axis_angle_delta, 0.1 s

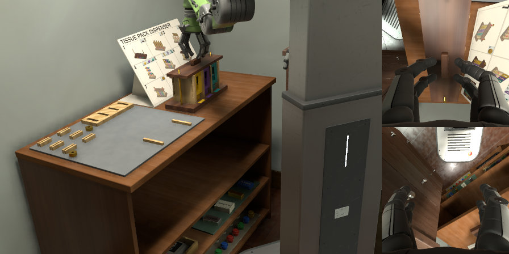R 260 -144 185, 0 0 -100, 0 100 0, 126, tips 18 -74 147, 18 74 147, -18 74 147, -18 -74 147. L 578 163 190, 0 0 -100, 77 64 0, 34, tips 19 25 147, 18 -25 147, -18 -25 147, -18 25 147. Base. Camera -1103 723 672, 87 -27 -41, -32 -94 -7

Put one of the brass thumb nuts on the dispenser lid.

right position: 0.0 0.0 0.0
left position: 0.0 0.0 0.0; rotation: 0.12 0.92 -0.37 0.1; gripper: 3.0; thumb: 0.0 -0.2 0.0; index: 0.0 0.2 0.0; middle: 0.0 0.3 0.0; ring: 0.0 -0.2 0.0
base: 0.0 0.0 0.0
